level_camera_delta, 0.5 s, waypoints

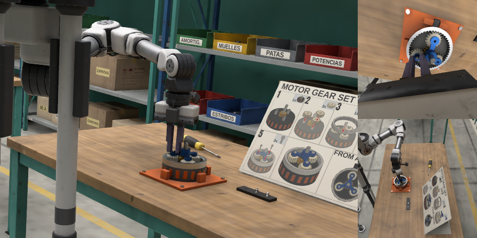R 20 383 1571, 1 100 0, 94 -1 -34, 14. Base. Camera 464, 2 19 98, 100 -9 0

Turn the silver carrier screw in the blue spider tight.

R500499500500504500486 B500500500
